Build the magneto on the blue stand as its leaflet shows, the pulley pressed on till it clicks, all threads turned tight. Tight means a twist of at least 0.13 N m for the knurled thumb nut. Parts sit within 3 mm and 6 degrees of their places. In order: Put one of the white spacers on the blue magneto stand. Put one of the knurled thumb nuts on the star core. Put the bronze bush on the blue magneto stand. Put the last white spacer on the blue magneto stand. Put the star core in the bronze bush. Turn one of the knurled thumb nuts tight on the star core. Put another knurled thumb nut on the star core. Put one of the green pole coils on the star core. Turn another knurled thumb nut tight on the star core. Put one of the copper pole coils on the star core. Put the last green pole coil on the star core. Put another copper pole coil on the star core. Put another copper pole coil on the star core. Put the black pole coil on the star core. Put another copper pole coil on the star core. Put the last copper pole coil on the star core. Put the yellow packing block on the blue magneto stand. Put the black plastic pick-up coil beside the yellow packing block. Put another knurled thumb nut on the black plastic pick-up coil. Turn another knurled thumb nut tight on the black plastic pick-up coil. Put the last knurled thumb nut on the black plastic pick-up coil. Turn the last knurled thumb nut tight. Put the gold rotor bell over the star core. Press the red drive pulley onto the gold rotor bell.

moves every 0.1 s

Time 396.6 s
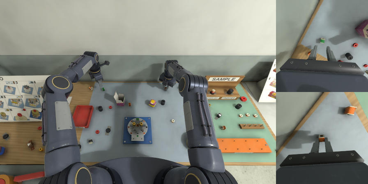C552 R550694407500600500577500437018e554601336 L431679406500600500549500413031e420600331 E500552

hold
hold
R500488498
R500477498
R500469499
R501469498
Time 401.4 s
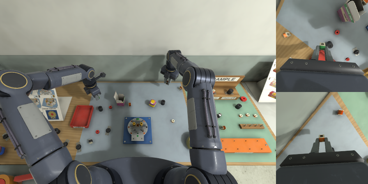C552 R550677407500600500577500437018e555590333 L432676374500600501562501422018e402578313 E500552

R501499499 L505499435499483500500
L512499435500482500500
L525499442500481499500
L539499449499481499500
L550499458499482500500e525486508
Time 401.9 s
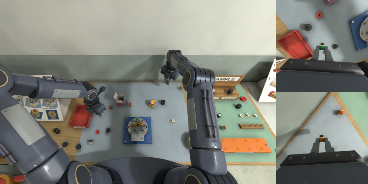C552 R550676407500600500577500437018e555590333 L444676341500600500586500448018e404561302 E500552

L556500466500483500500e530492515
L560500470500483500500
L559500471500483499500
L559499471500483499500
L559499471500483499500
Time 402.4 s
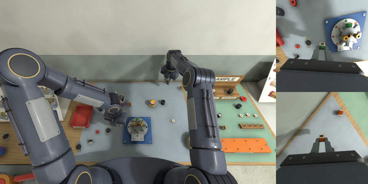C552 R550676407500600500577500437018e554590333 L474676326500600500597501476018e424557311 E500552

L560499471500483500500e550501516
L558500471500484500500e551503513
L548506476500487499500e547506512
L531516484500491499500e538510511
L515524491
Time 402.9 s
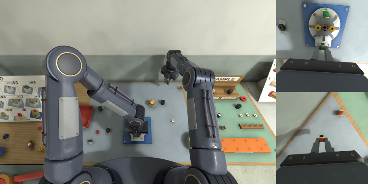C552 R550677407500600500577500437018e554590333 L497681314499600500600501499018e449559317 E500552

L505526496
L500518498
L499509499
hold
L499499499500500500500
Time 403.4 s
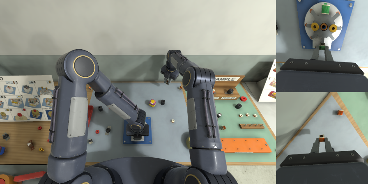C552 R550676407500600500577500437018e554590333 L498687314500600500600500499018e455563320 E500552

L499499499
hold
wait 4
L500499501
L500499503500499500500
L500500504
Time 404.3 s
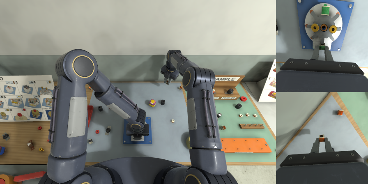C552 R550676407500600500577500437018e554590333 L498687315500600500600500499018e455563320 E500552

L500500503
L500499503
L500499503
hold
hold
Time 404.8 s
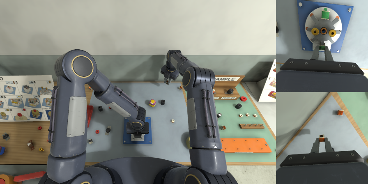C552 R550676407500600500577500437018e554590333 L498687317500600500600500500018e454564321 E500552

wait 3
L499500499
hold
hold
L499500505
L499500510
L499500509
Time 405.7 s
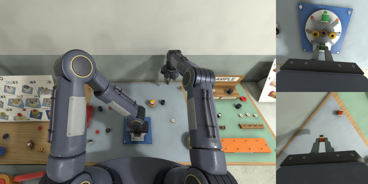C552 R550676407500600500577500437018e554590333 L498687319500600500600500500018e453565321 E500552

L499500506
hold
L500500501500500500500
hold
hold
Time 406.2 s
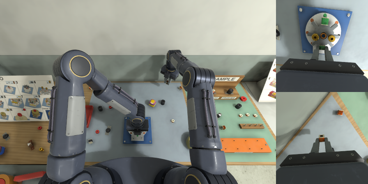C552 R550676407500600500577500437018e554590333 L498687320500600499600500500018e452565322 E500552

L499500500
L499500500501500500510
L499500499501500500505
hold
L499500499500500500500
R498497498500501500500 L500498499
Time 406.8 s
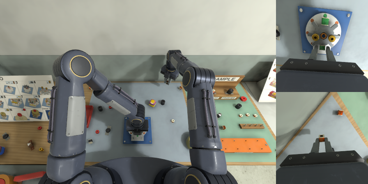C552 R550676407500600500577500437018e554590333 L498687320500600500600500500027e452565322 E500552

R493486491500505500500 L500487499
R485476482500510500500 L499473499
R471479468501514500500 L496460499
R460491456500515500500 L489456499e468478480
R455498450500515500500 L469470499e459482480
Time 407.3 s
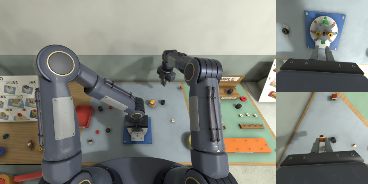C552 R539670395500600501565501424018e550573327 L496673320500600500600500500023e443557315 E500552

R454499449499515500500 L449488499
R454499449499515500500 L439498499
R454499449500516500500 L436499499
R454499449500516500500 L436500499
R455500449500515500500 L437500499e460494469
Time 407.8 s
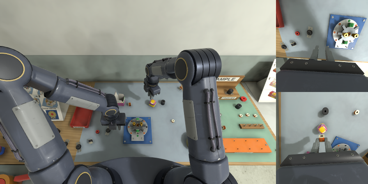C552 R516670369500600501541501409018e536558315 L467670320500600500600500499023e421550302 E500552

R455500449499515500500 L437500499e463495467
R455499449499515500500 L437499499
R456499450500515500500 L439499499
R455500450500516501500 L438499499
R457505452500515501500 L438500499
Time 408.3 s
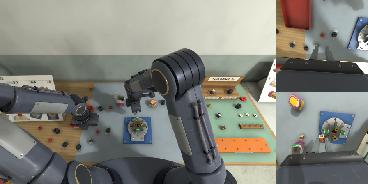C552 R492670344500600500514500401018e518551300 L434670320501600500600499500023e406547284 E500552

R462512457500514500500 L442502499
R475524472500510500500 L458512499
R491534489500505500500 L479521499
R500535499499502501500 L494517500
R501529500 L500507501
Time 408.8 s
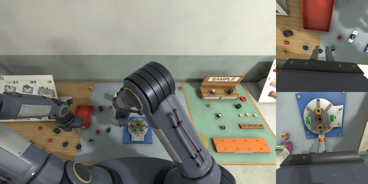C552 R482683332501600500499500400018e505558298 L416676320501600499600499500023e400551282 E500552

R501515499
hold
hold
L501499499
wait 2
R501499500
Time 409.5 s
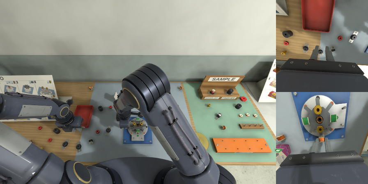C552 R481687332500600500499500400018e504560300 L416677320500600500600500500023e400551282 E500552

L502498500e497502499
R501499500
hold
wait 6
R502499499
R504499499
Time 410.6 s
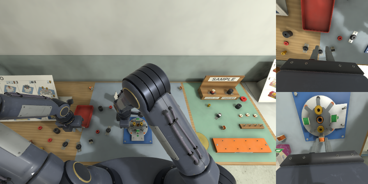C552 R482687332500600500499500400018e504560300 L416676320500600500600500500023e399551282 E500552

R505499499
R504499499
R504499499
R505500499
hold
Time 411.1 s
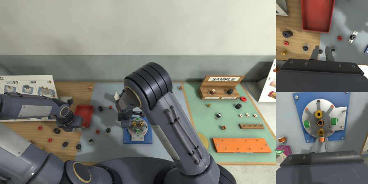C552 R484687332500600500499500400018e505560300 L416676320500600500600500500023e399551282 E500552

hold
R501499499
hold
R502499499
R506499499
R511499499
R511500499
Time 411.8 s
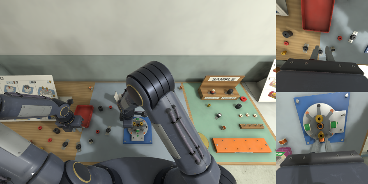C552 R487687332500600500499500400018e506559301 L416676320500600500600500500023e399551282 E500552

R507500500
R503499499
hold
hold
R502499499 L500499517500490500508
R501499499500500500510 L498499537500479500500
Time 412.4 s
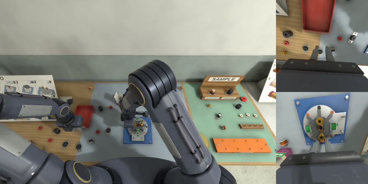C552 R487687332500600500499500400018e507559302 L416676321500600499600500501023e399552283 E500552

R501500500500500500505 L496500554500470500500
R501498500 L495500562500466500500
R501486499e506491495 L496499565501465501500
R502472499500499500506e512482489 L496498565501465501500
R505460501500496500500e520475485 L495498564501465500500
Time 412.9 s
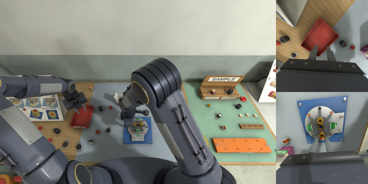C552 R487681332499600500500500400023e510555299 L413676354500600499580500560031e401562300 E500552

R512457506500492500500e526475487 L495499560501466500500
R529470517500488500500e533483501 L496500551501471501500
R547488528500487499500e537495516 L498499538501479501500
R556499533500486499500 L499499521501489500500
R556500534500485500500
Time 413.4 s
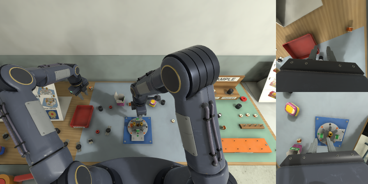C552 R504669342500600500520500402030e527548301 L411676378500600500547500588031e406573313 E500552

R556499533500485500500
R556499533501486500500 L501499498500500501500
R557500534501486500500 L501499499
R556500534500485500500
R554500532500485499500
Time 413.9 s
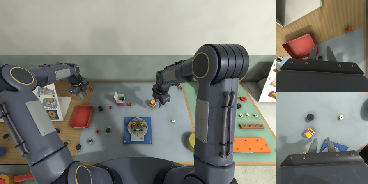C552 R532669360499600500545500411030e548552310 L411676378500600500546500589031e406572313 E500552

R556499534500485499500
R555500533500486500500
R554502532501486500500
R538513522501489500500
R520522511500493500500
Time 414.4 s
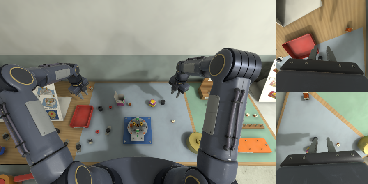C552 R558670376500600500564500423030e563561317 L411676378500600500546500589031e406572313 E500552

R507518504
R502507501501499500500
hold
hold
hold
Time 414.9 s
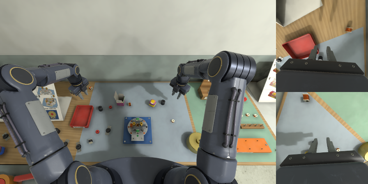C552 R561676378500600500568501426030e564564319 L411676378500600500546500589031e406572313 E500552

hold
hold
R499499498
hold
R500500499
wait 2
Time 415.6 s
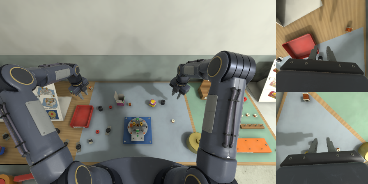C552 R560676378500600500568501426030e564564319 L411676378500600500546500589031e406572313 E500552

B504500500
B516500500
B530500500
B538500500
B537500501
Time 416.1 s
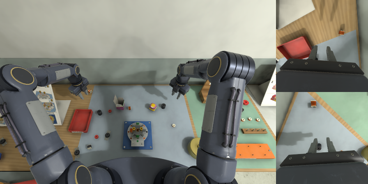C552 R560677378500600500568501426030e564565320 L411676378500600500546500589031e406573314 E500552

B524500501
hold
hold
hold
hold
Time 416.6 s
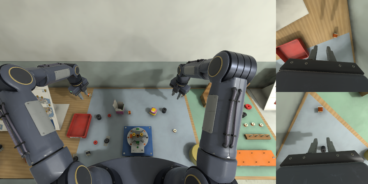C552 R560676378500600501568501426030e564564320 L411676378500600500546500589031e406572314 E500552

hold
hold
hold
R513500508 L501498516
R526502518 L501498534
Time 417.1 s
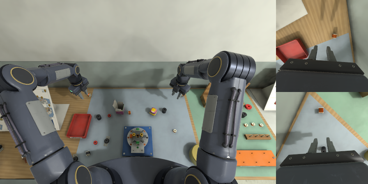C552 R562676379500600501568501426030e565565321 L411676380500600500546500589031e407574315 E500552

R537504526 L502504537
R538504527500500500500 L502508527
R531502521 L500506513
R522501515 L500501504501501500500
R514500509
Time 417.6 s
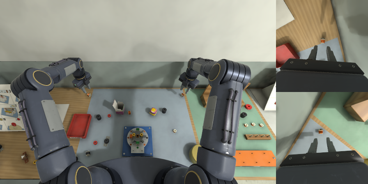C552 R577678390500600500568500426030e572576325 L411679392500600499547501589031e410584322 E500552

R508500504
R504500502
hold
R501499500
hold
hold
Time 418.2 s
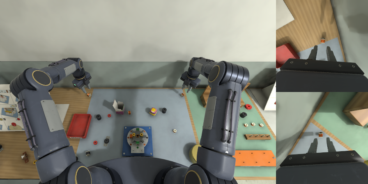C552 R581678392500600500568500426030e573578326 L411678392500600500547500588031e410583322 E500552

L501514501
L501528502
L501530501
L500523500
L500518499
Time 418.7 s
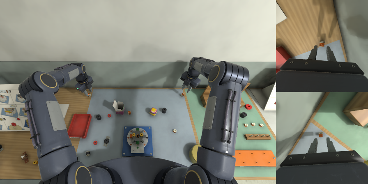C552 R581679392500600500568500426030e573578325 L412689393500600500547500588031e411591325 E500552

L500517498
L500510499
hold
hold
L500498499500500500479
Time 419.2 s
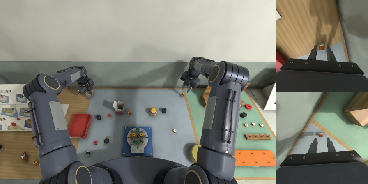C552 R581678392500600500568500426030e572578325 L412694393500600500547500588031e411594326 E500552

hold
hold
hold
hold
hold
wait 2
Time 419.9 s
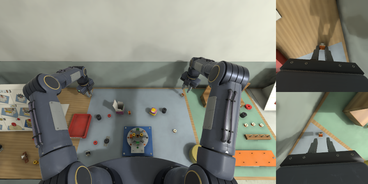C552 R581678392500600500568500426030e572578325 L411694393500600500547500588018e411594326 E500552

L500488499
L500477499
L500469499
L501469498e497485493
L501472499
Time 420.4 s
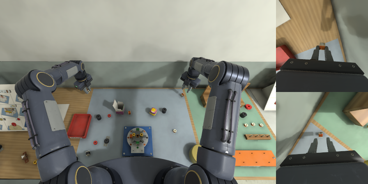C552 R581679392500600500568500426030e572578326 L411683393500600500547500588018e411587323 E500552

L500477499
L500485499
L500491499
hold
L500498499
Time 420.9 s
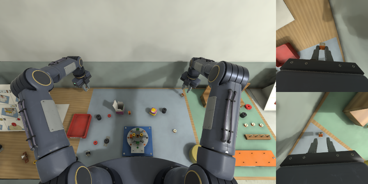C552 R581679392500600500568500426030e573579326 L411677393500600500547500588018e411584322 E500552

hold
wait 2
R495510498500503500500
R491520498500507500500
R491523498500506500500
R495519499500504499500
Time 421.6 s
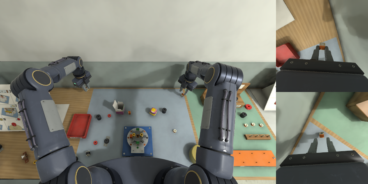C552 R578686392500600500562500422030e571582327 L411677393500600500547500588018e411584322 E500552

R498516498
R500514499
R501514499
R501514499
R500509499
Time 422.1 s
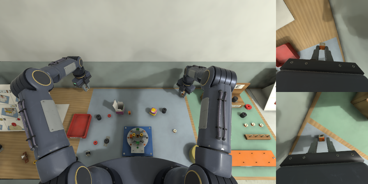C552 R578694392501600500562499421030e570587330 L411677393500600500547500588018e411584322 E500552

hold
hold
R500498499500500500479
hold
R500499499
hold
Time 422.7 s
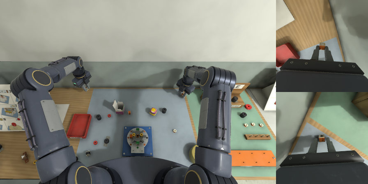C552 R578694392501600500562499421030e570588330 L411677393500600500547500588018e411584322 E500552

hold
hold
hold
hold
R500485499 L505497482501509500500
R500470498 L510495465501518500500
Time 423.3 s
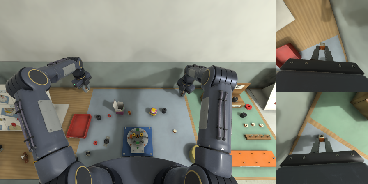C552 R578693392501600499562499421018e570586329 L412677390500600500551500586018e410581320 E500552

R497457495 L511493459500521500500
R491457490500498501500 L510495465499518499500
R477468479500495500500 L506497479499511499500
R464483466500492500500
R463494465500493500500 L500499498500500500500
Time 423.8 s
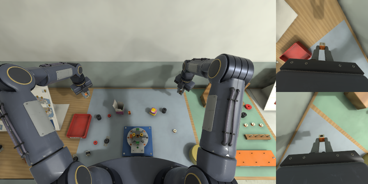C552 R567675382500600501568500426018e567568322 L416675377501600500571500570018e406571313 E500552

R472496472499494500500
R484497484
hold
R500500499
R500500499
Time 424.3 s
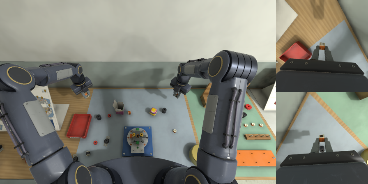C552 R561675377501600500570499429018e564563319 L416675377500600500571500571018e406571313 E500552

hold
B494495500
B483486500
B470476500
R504498496501500501500 B461469500
